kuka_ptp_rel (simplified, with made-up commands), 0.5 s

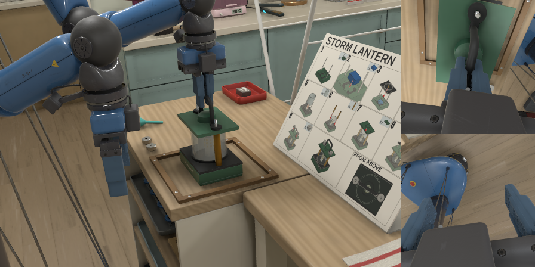R joints 27 -13 128 0 -114 -27, 312 -334 160, 1 0 -100, 0 -100 0, 94. L joints -33 23 86 0 -109 -43, 487 -47 169, -1 0 -100, -97 -25 0, 10. Torso joints 841. Base. Camera 404 -1068 539, 6 91 -40, 99 -10 -8

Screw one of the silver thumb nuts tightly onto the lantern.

R: PTP_REL {A1 0.02, A2 -0.06, A3 0.08, A4 0.01, A5 0.00, A6 -0.02}
L: PTP_REL {A1 -0.01, A2 -0.06, A3 0.12, A4 -0.01, A5 -0.05, A6 0.01}
L: GRIP(27.4)
